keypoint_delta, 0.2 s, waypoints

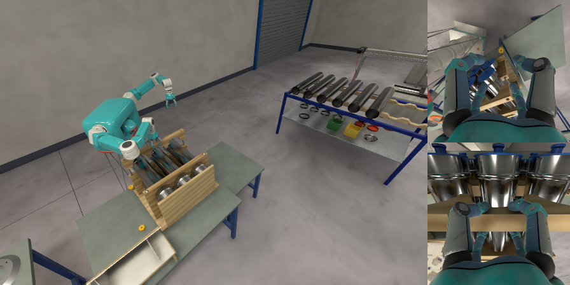R -507 903 1088, 0 100 0, 100 0 -3, 47, tips 0 -30 122, 30 0 122, 0 31 123, -31 0 122. L -420 773 1481, 0 100 1, 54 -1 84, 66, tips 0 40 123, 39 0 123, 0 -40 123, -40 0 123. Base. Camera 1464, -3 64 77, 100 4 0

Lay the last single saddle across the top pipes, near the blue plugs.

R500530500514500500485500501t500525489i466498482m499464480r536498481 L500500500497500496502500504t500500500i501500500m500499500r500500500 B500500500
